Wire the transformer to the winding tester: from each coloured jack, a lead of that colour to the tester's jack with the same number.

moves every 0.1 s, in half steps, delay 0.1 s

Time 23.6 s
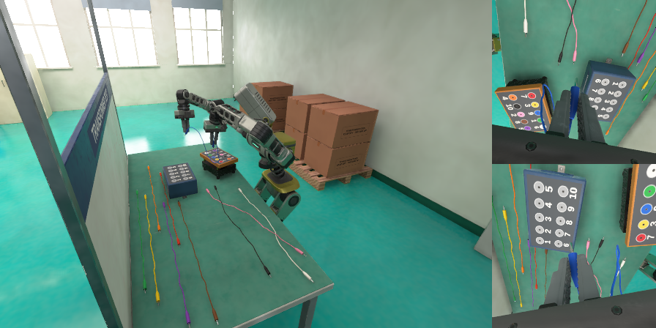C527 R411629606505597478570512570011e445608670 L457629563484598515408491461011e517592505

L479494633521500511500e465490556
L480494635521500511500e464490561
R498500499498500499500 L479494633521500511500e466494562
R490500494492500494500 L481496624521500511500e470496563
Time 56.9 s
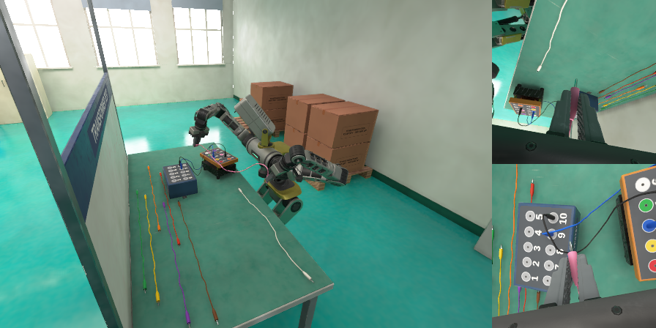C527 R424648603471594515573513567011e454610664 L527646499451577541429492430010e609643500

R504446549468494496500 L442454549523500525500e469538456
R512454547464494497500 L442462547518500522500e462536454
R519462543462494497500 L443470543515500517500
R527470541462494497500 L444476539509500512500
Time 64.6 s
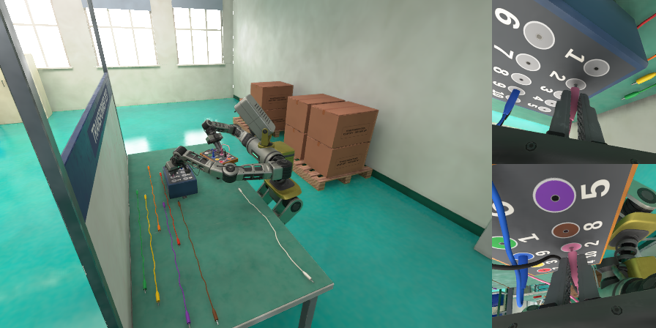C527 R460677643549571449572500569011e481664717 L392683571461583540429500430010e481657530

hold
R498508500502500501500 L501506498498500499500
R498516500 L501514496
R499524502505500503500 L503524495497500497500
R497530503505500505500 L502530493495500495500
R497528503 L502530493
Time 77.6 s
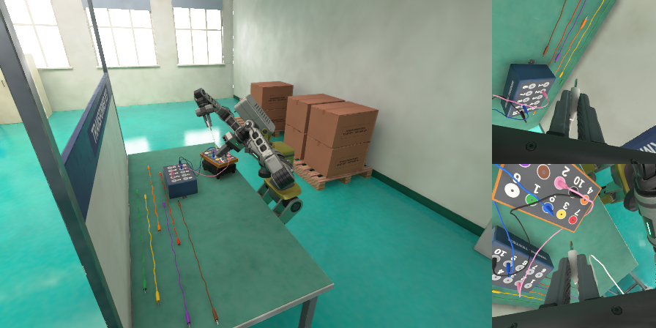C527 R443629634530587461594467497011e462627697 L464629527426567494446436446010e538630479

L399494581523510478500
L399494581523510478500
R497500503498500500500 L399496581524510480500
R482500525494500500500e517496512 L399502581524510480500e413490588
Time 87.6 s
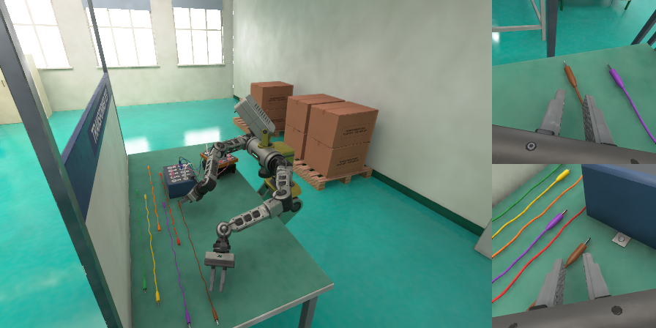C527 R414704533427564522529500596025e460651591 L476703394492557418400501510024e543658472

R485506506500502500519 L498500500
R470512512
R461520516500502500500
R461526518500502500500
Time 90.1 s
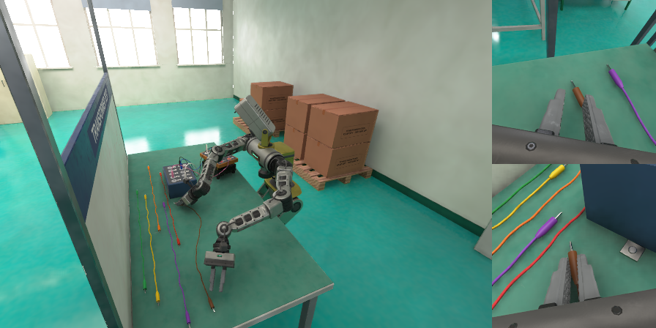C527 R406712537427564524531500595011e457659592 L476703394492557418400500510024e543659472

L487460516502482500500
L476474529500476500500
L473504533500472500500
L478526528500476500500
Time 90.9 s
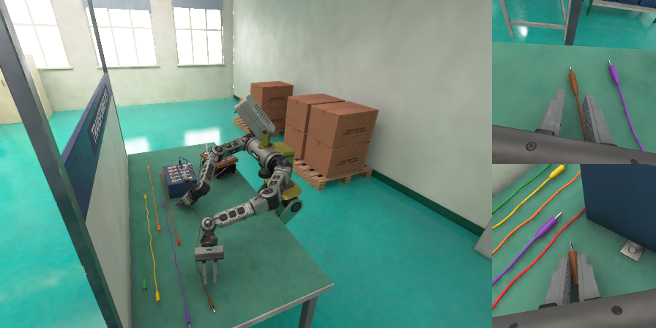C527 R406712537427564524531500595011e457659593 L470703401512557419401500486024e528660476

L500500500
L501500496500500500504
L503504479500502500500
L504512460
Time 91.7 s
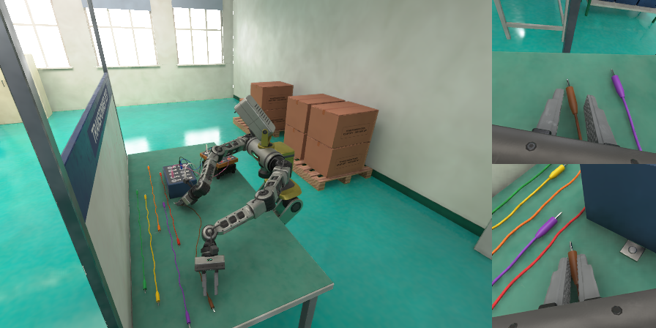C527 R406712537427564524531500595011e457659593 L472707390510557419401500488028e523663478

L499526496
L500518500
L500508500
hold
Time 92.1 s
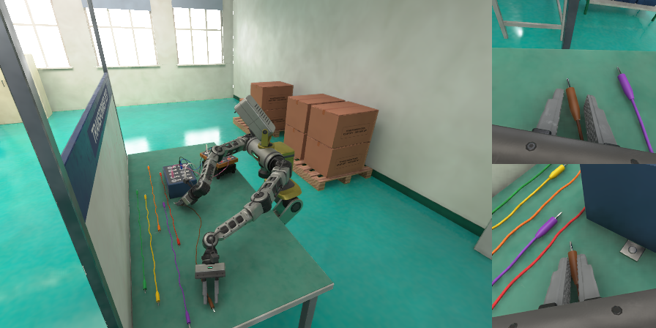C527 R406712537427564524531500595011e457659593 L472712388509557418401500489028e520667480

hold
L500504500500500500472
hold
hold
L500504498
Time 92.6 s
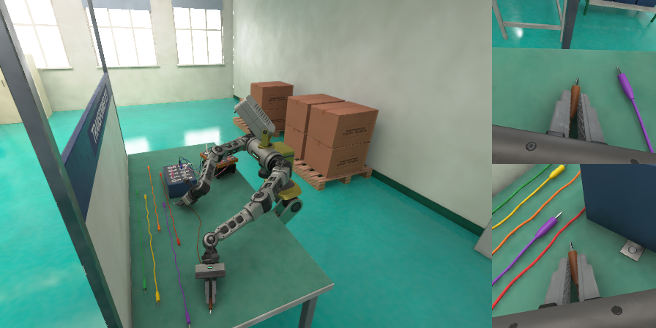C527 R406712537427564524531500595011e457659593 L472712388509557418401500489011e520667480

hold
hold
R504474493499502496500 L496474507504500501500e511476495
R506444490496502493500 L493442520507500504500e527454483
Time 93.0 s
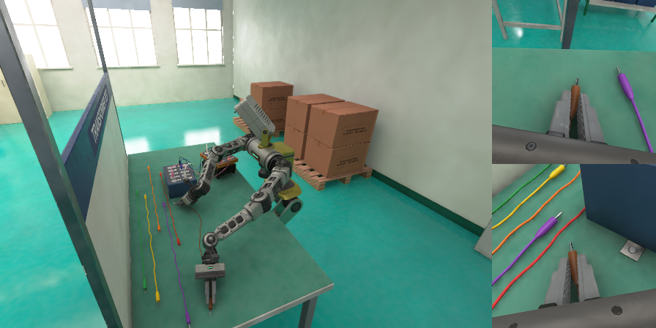C527 R406712537427564524531500595011e457659593 L472712388509557418401500489010e520667480

R504410507489502490500 L489408540511500510500
R499396529486502485500 L486396559514500513500
R493390547483504482500 L484390570516498517500
R491394556483504480500 L483392574519498518500
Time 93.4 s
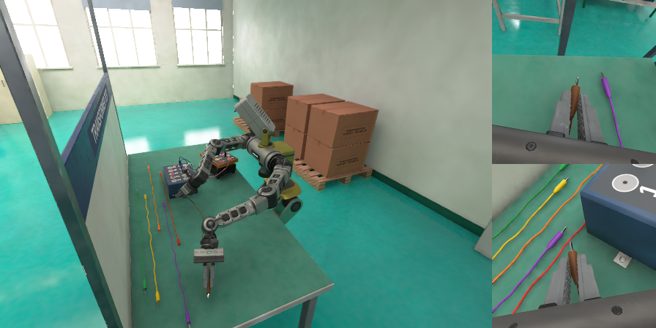C527 R406696538432571521533504594011e453647598 L469695396505563422401495489010e528656476

R490398558484504477500 L484392576521498517500
R492398558484504477500 L484392578521500517500e513450503
R492398558485504479500 L484392578519500518500e506450507
R492398560485506479500 L484392578519498518500e497454511
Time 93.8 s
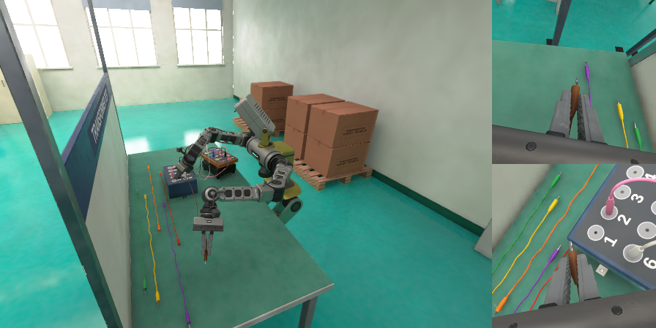C527 R405676549443581513536509593011e445634615 L466675410498572431402485487010e534646475

R493396562482506478500 L482394579521498517500e487452516
R496396565480506478500 L480398579521498517500e483450521
R501402572478504477500 L478406584521498517500
R511412578473504474500 L475418591522498515500
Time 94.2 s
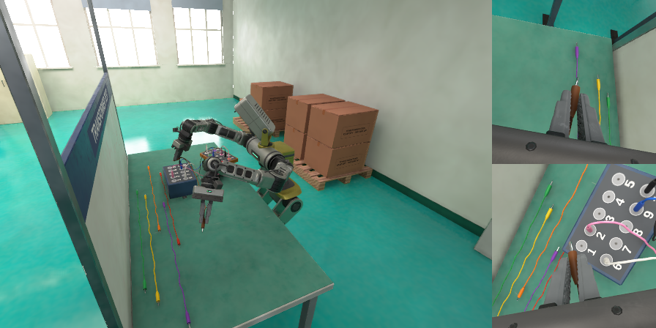C527 R403654562458590504541515590011e444625627 L463652427488580442405474483010e532636479

R520428582471504474500e498476593 L472434594522498515500
R529444582469502477500e501482605 L470448594520498514500
R536460580468502477500e498502610 L469464590519500512500
R540472577466502478500 L466476589519500512500
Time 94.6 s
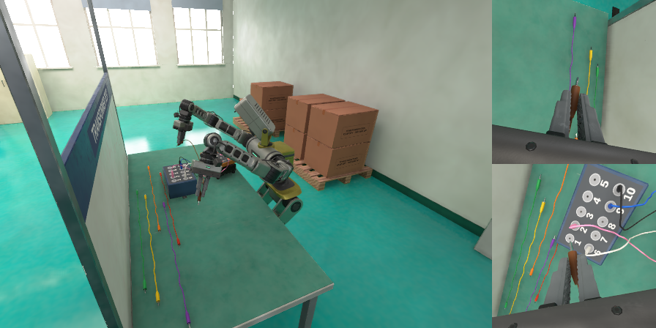C527 R406636579474596486547525585011e444621646 L457636446479587455409466477010e527628484

R543482572468502479500 L465486591519500510500
R544490567470500481500 L464492596519500510500
R537496557475500483500 L457496610521500511500e482486519
R530498546478500487500 L452496623524500513500e481482523
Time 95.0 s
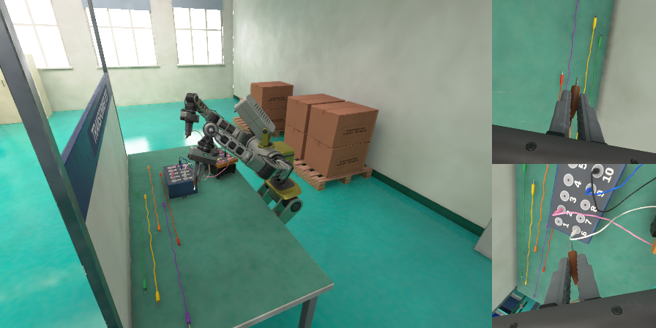C527 R415630595488592463553538576011e444627669 L450631466472590467412462472010e522626487

R529498540481500488500 L450496630526500512500e471488526
R527498543481500488500 L450496630526500514500e463496526
R527498543481500488500 L449496628526500512500e462498530
R527498543481500488500 L449496628526502512500e461498532
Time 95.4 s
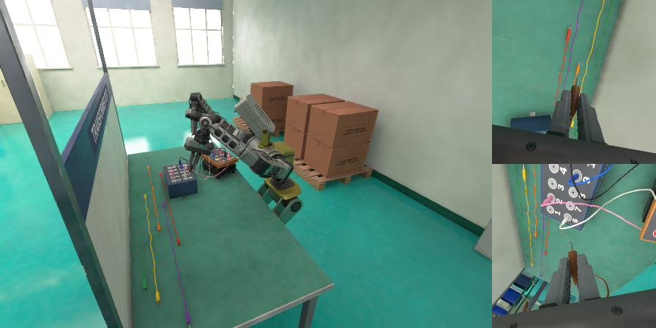C527 R422629605496585448557545569011e447634682 L440630492464592483415460465010e516623493

R527496541481500488500 L450496630526502512500e459500535
R529498542481500488500 L450496630526500512500e460500539
R529498542481500488500 L450496630526500512500
R529496542481500488500 L449496628526500512500
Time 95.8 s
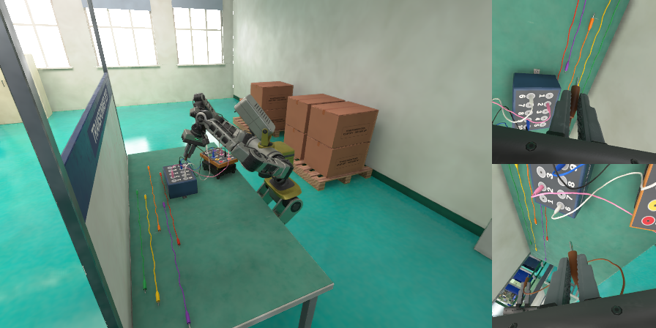C527 R428629614503577436561549562011e452641693 L429629520456590500419460458010e507623501

R527496541481498488500 L449496628528500512500
R527498543481498488500 L449496628528500512500
R530498548478500487500 L452496623526502512500
R537498557478500485500 L455498616523502511500
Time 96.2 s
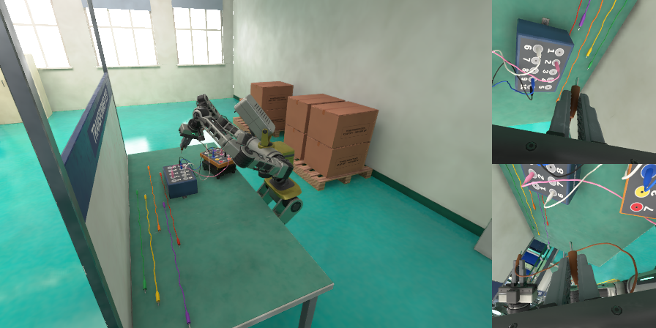C527 R435628624510565424565553554011e459647703 L417628551448583519423463449010e498624512

R549504572476498479500 L457506610522500507500
R556514585477496475500 L460520605523500502500
R554536584493492471500 L463546594522502497500
R546554571512490472500 L470568578520502489500
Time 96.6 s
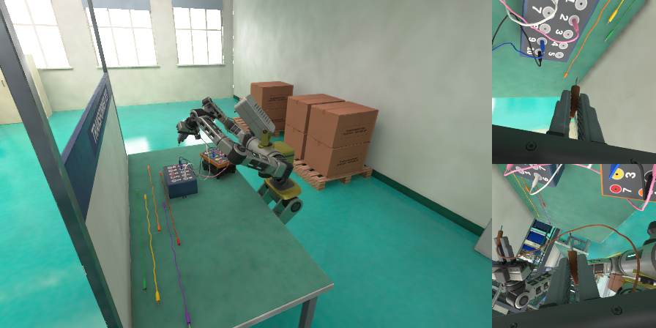C527 R443629637517550415572553546011e475655714 L409629572444577531424467444010e490627524

R530562544528490479500 L479576548515502484500e478534528
R516562523535490485500 L490572525510502481500e485530516
R506558509540490488500 L496572507505502480500e488532509
R503558503541490490500 L499574504505504480500e487534507
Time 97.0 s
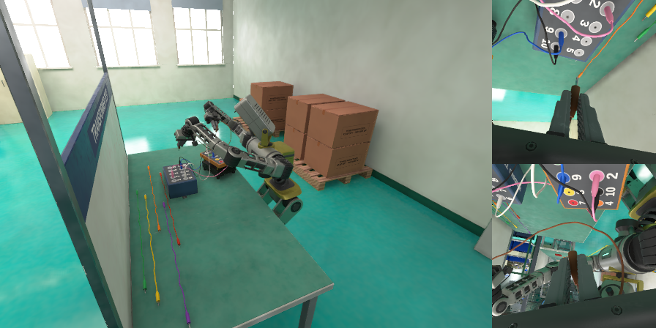C527 R451640650531554422576535554011e482658717 L403643587451577541421481442010e485634531

R501560504539490492500 L499572504506504482500
R503566503537490493500 L499572502504502484500
R503582503532492494500 L500584502501502487500
R500592502521496495500 L500594502500500492500
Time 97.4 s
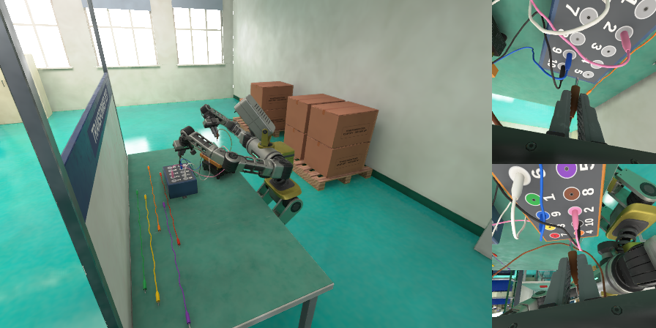C527 R452655651542573446573509568011e477657715 L403661588464581546418496443010e482642532

R500580502510498498500 L500582500501500496500
R500558502 L500558500
R500530500 L500528498
R500510500 L500510500
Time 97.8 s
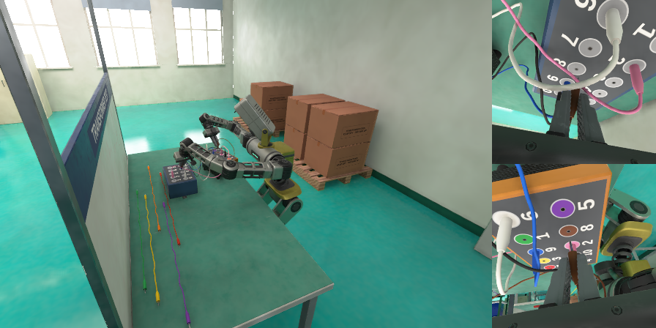C527 R453671651545577454571500570011e480657717 L403677588468582547418500443010e481652529

hold
hold
hold
hold
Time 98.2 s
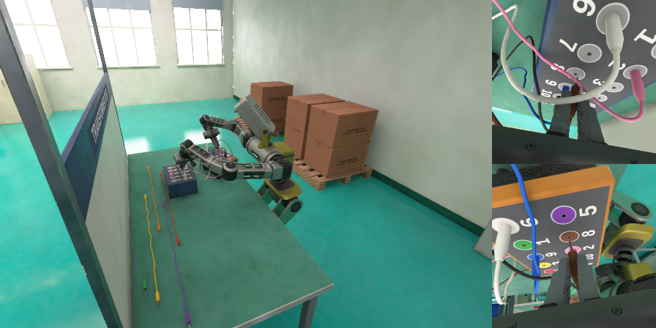C527 R453673651545577454572500570011e481658717 L403679588468583546418500443010e481653529

hold
hold
R498502499 L504498499
R498506499 L506498499
R500508498 L504500499
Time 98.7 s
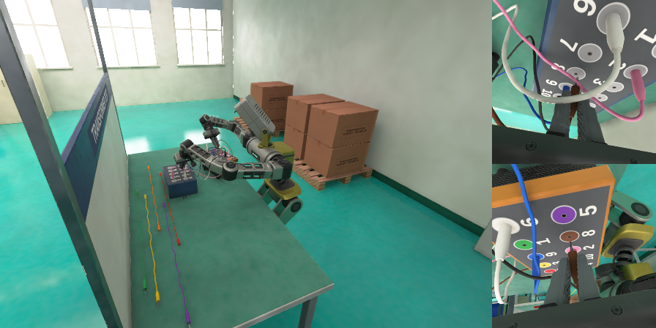C527 R453672651545577454572500570011e481658717 L403679588468583546418500443010e481653529

R500508500 L502506500
R500508502 L500508500
R500508500 L500510500
R500510500 L500510500
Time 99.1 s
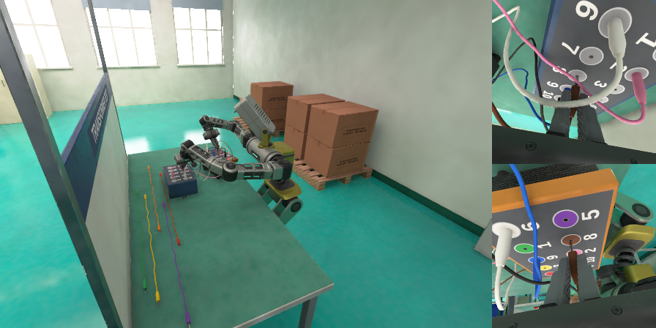C527 R452674651545577454572500570011e481658717 L404679588468583546418500443010e482654528

R500512500 L500512500
R498512500 L500514498
R498512500502500501500 L499516496
hold
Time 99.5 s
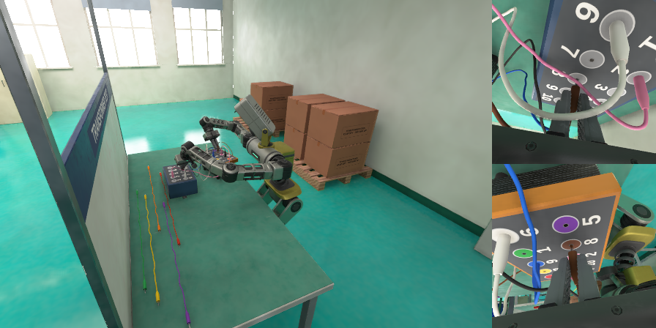C527 R452676651545577454571500570011e482658717 L404681588467582547418500443010e482655527

L501506498497500497500
hold
hold
R498508500 L501510498e501494498
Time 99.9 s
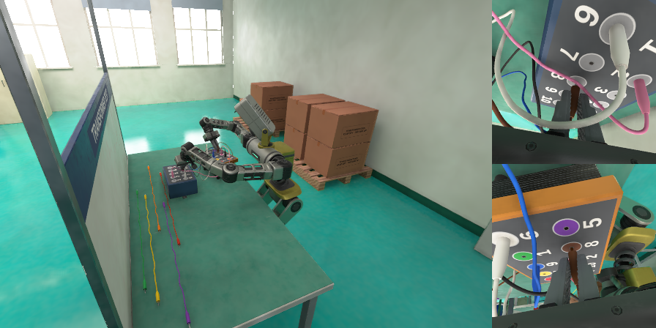C527 R452677651545577455571500570011e482658717 L404682588468582547418500443010e482655527

R499514502 L503516495
R497524503503500503500 L503524495495500497500
R497532503505500505500 L505532495495500495500
R497530503 L505538495494500493500
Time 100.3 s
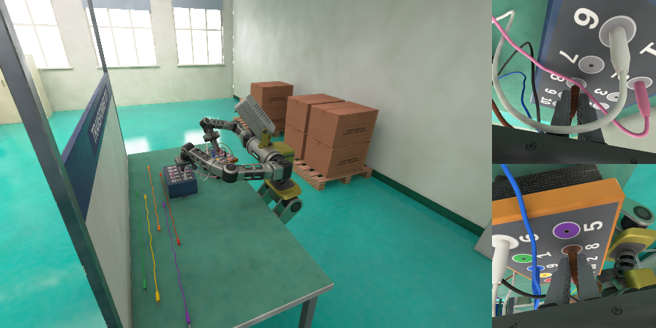C527 R452679651544577454571501570011e483657718 L404683588467582547418499443010e482655527

R497530503507500502500 L505540495
L505542495
R497528503
R497526503507500502500
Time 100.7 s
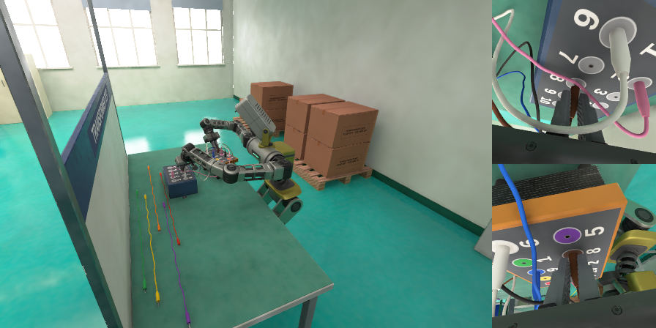C527 R452680651544577454572501570011e483657718 L404683588466581547418499443011e482656526

hold
L505540495
L505540495489502488500
L503538495486502485500
L503534495483500482500
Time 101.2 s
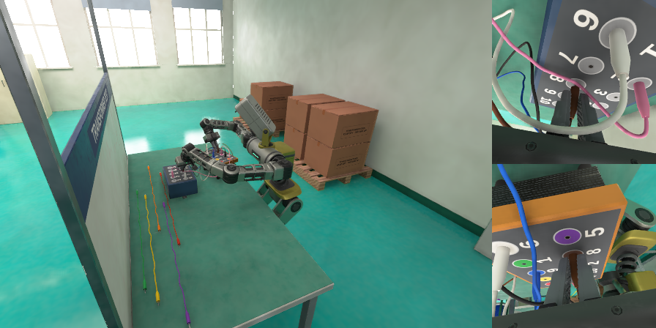C527 R452680651544577454572501570011e483657718 L404683588466581547418499443010e482656526

L503530495495500489500
L505524495506500500500
L505522495502500500500
L505522495492502492500
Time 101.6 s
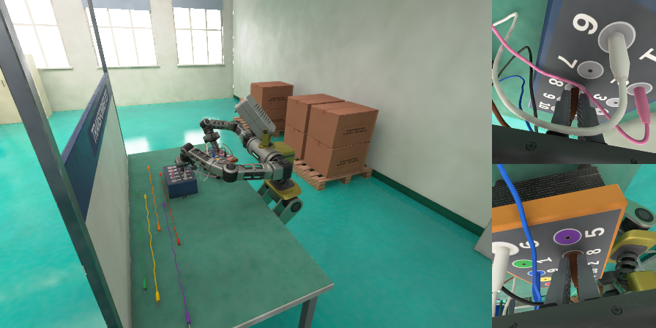C527 R452680651544577454572501570011e483658718 L404685588469584545418501443011e482656527

hold
L503520497
hold
hold
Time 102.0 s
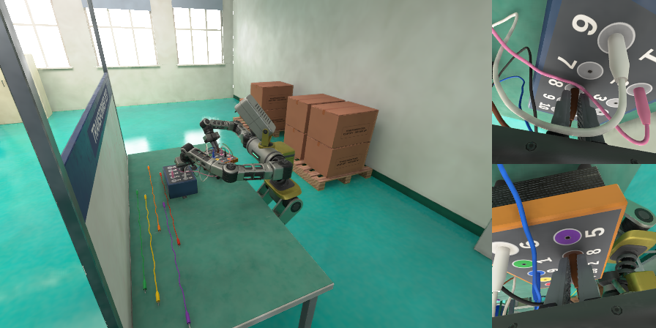C527 R452680651544577454572501570011e483657718 L404685588469584545418501443010e481655528

R498514500504500501500 L502512500500500498500
R500506500502500500500 L502504500502500501500
R502500500500500500500 L500498502
R501496498500500500500 L500494502500502502500
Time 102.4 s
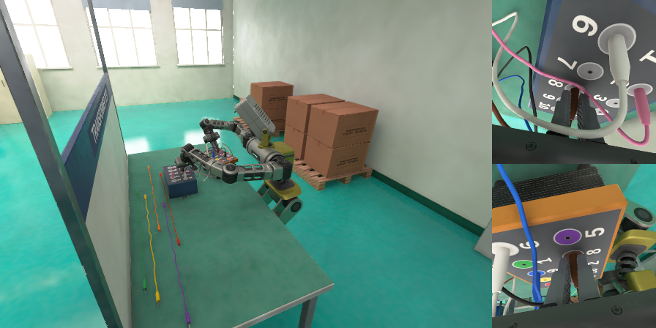C527 R452680651544577455572500570010e483658718 L404685588468583546418500443010e482656527

hold
L500494502502500501500
hold
hold
R500498500500500500514 L498500499500500502514
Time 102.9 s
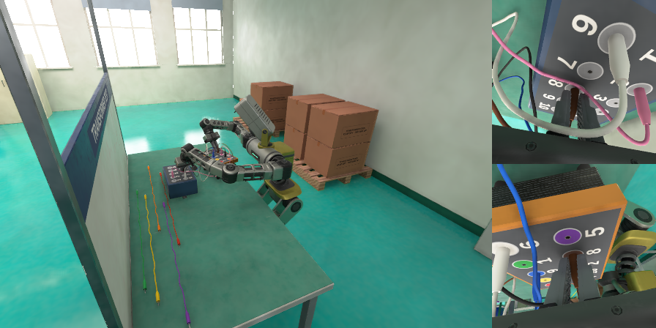C527 R452680651544578455572499570011e483658718 L404685588469583546418500443010e482656527

R500500500 L497504497500500500500
L497506495
L499504496
L506478490
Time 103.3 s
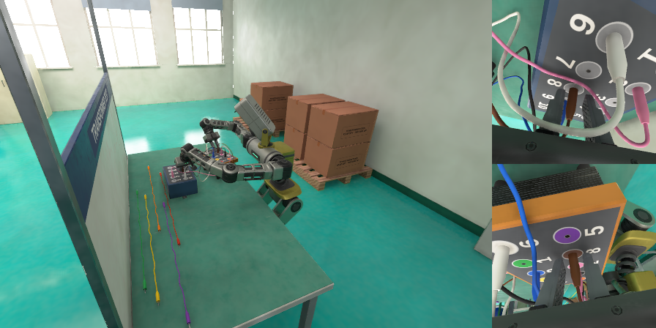C527 R452680651544578455572499570025e483657718 L403685587469583545418500443024e481656528

L513450478
L519422460496500499500
L523410443489502499500e513440478
Re500506500 L522416422479504497500e518432483
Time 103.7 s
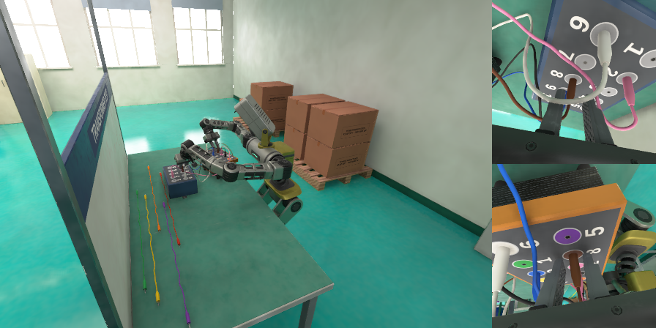C527 R452680651544578455572499570025e483657718 L405678584469584545418500443024e483651524

R500498500 L520436404470506495500
R499474502 L516454397465506492500
R494442501 L514466398463508491500
R489414488504498507500 L514478398463508491500
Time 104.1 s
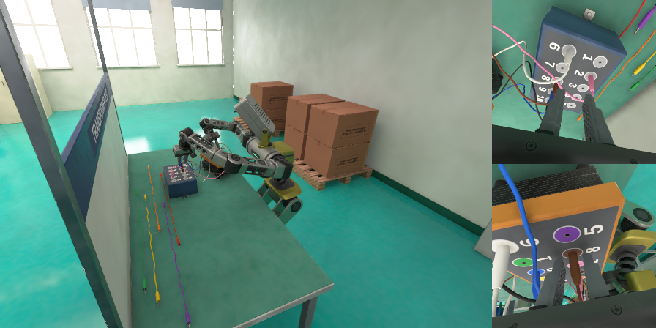C527 R452679651544578455572499570025e482658717 L410662567472591531416493446024e486638522

R482402469506496515500 L511484396463508491500
R474418438508492525500 L511488394465508490500
R468444413512490532500 L511492396465508490500
R462468398515488533500 L513500394465508490500
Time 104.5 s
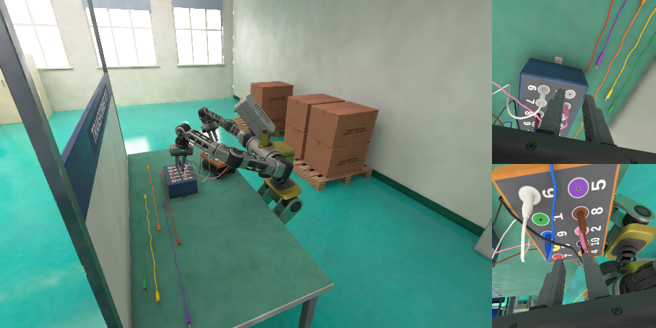C527 R448659645537584460569504572025e468655710 L413656542481598504412485456024e487632525

R461480392515488535500 L513504396464508488500
R460488390515486535500e428454409 L511514403464508486500
R460490390515486533500e443444405 L510526409464508486500e504504484
R458492389515486533500e460430407 L509540413464508488500
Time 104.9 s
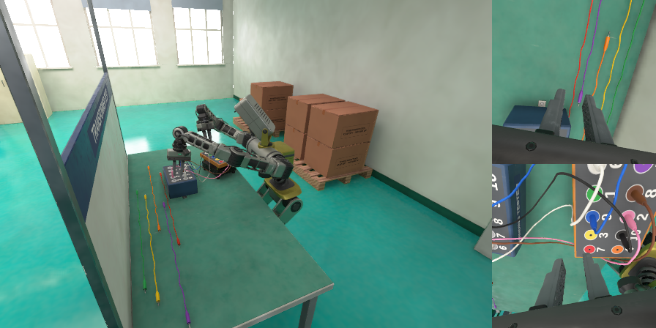C527 R440654623517595473560512579025e449646692 L415657520489597480408482466024e488631524

R460492388517486535500e476420405 L508550418464508488500
R458494391519486534500e487422398 L509562428466508486500
R456494391518486533500e498426391 L508570434465508484500
R456494389520486532500e504438384 L509578436467506483500
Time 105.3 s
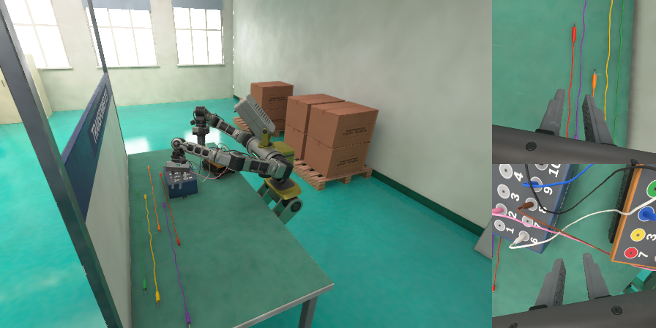C527 R432652599495599486548514587025e443630670 L417667502496589455404484476024e489635517

R458492391520488532500e508454374 L507586438467506483500
R458496389520486532500e513468371 L506588441467506483500
R456498391522486530500 L507588445467506483500
R458502399521488528500 L507584447469506485500
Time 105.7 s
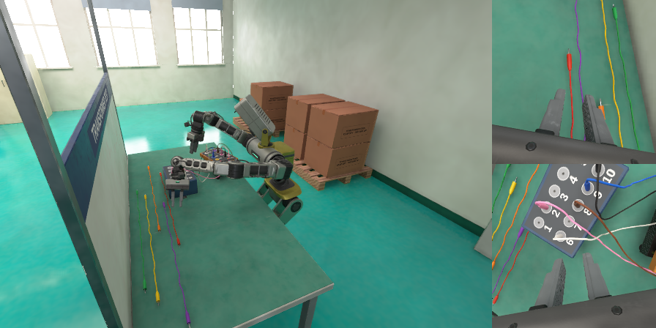C527 R423650575474596500536510593025e445619644 L419685489504576435402491484024e488644513

R463506408521488526500 L504578451471504484500
R470508429515490521500 L503558464479502489500
R480510451512494514500 L502538477485502491500
R488508478506498507500 L503518487491502496500
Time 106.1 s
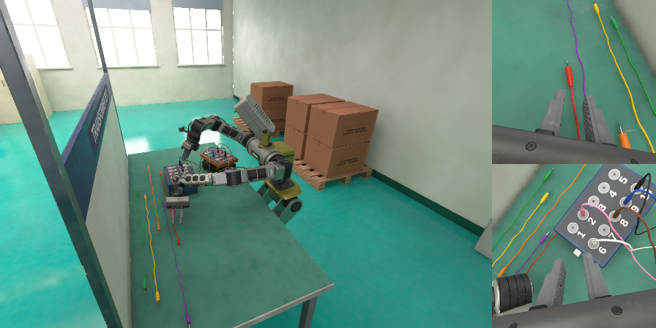C527 R416651556457589511527502596025e451619619 L420701479509560421401499488024e486655515

R494504493
hold
hold
L502502485502500500504
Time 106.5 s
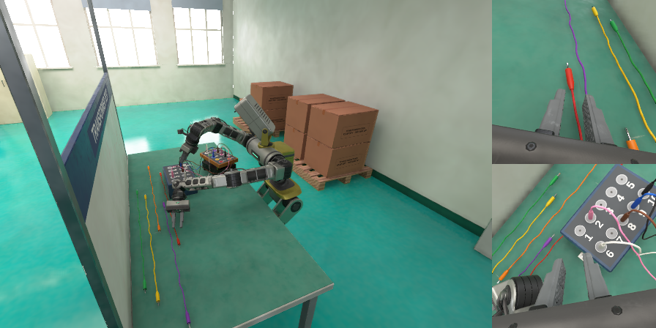C527 R414652553454588513526500596025e453620615 L421704477509557418401500489024e486658515

L507506469502502500500
L511510454500504500500
L513512445500506500500
L513518445500506500500
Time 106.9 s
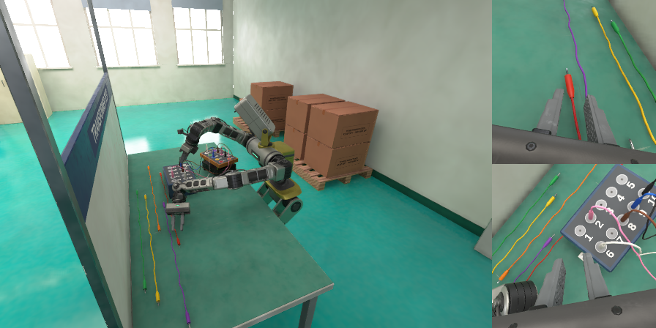C527 R414652553454588513526500596025e453620615 L422704473509557419401501490028e488658512

L511522454500506500500
L506526474
L502524491
L500518500
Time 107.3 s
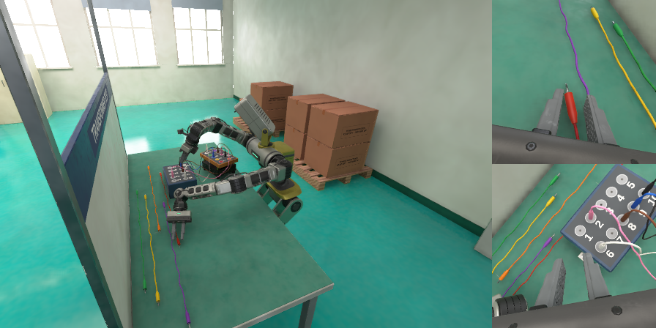C527 R414652553454588513526500596025e453620615 L424709462505557418400501494028e491659506

L500514500e499502504
Le495498505
L498504500
hold
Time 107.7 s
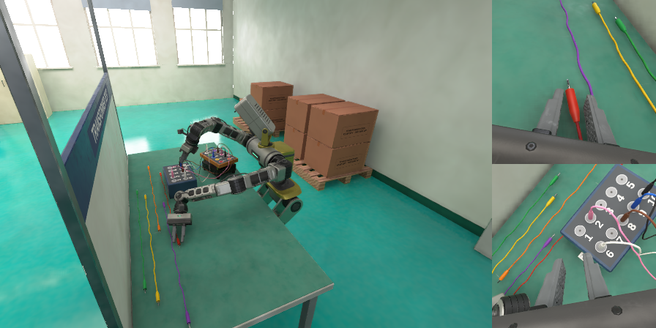C527 R414652553454588513526500596025e453620615 L424712462505557418400500494028e490660507

hold
L500504500500500500472
hold
hold
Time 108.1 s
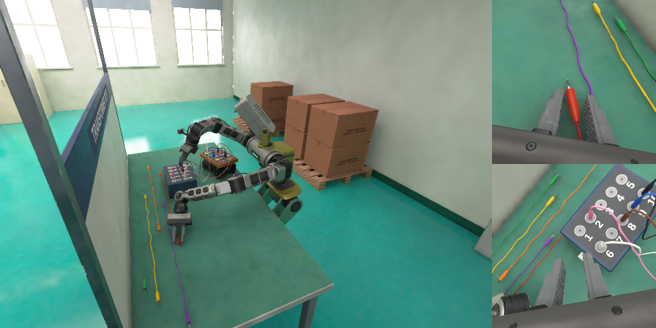C527 R414652553454588513526500596025e453620615 L424712462505557418400500494015e490660507

hold
L500504500
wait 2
L518482498502498500500
L542464496502496501500
